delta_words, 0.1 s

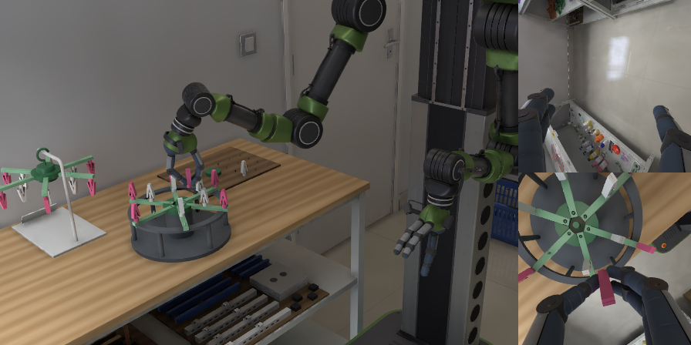R -233 739 1616, 10 99 2, 99 -10 13, 5, tips 0 -11 144, 12 10 146, -12 11 146. L 326 831 1300, -50 71 -50, 51 71 49, 126, tips 0 75 145, 12 -74 147, -12 -74 147. Base. Camera 955, -2 41 91, 100 5 0

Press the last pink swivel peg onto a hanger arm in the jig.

R left 10 down 37 near 56 ccw 6 close 5t500514493i500486494m500486494 L right 0 B500500500
